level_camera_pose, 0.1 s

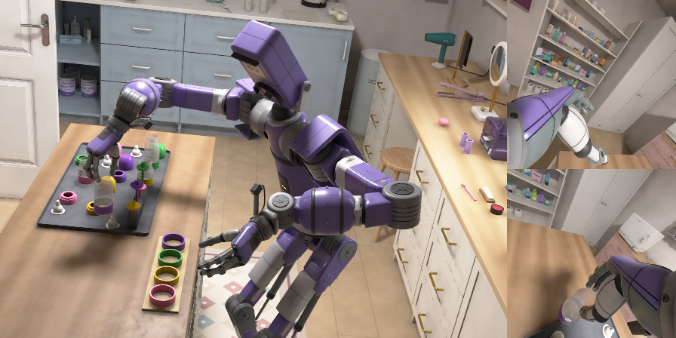R -338 944 1714, 0 100 0, -71 0 -70, 36, tips 15 20 124, 24 70 126, 6 72 126, -10 42 56. L -23 897 1283, -91 42 -7, -8 0 100, 80, tips 15 1 124, 24 -94 126, 6 -94 125, -10 -40 66. Base. Camera 1155, 5 46 89, 99 -10 0
R415736678500600500429500430036t500500500i500500500m500500500r500500500 L494724571409542493492500600080t500500500i500500500m500500500r500500500 B500500500

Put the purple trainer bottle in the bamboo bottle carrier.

R427736675500600500435500424021t501513497i499494499m500493498 Lt500499501r500501500
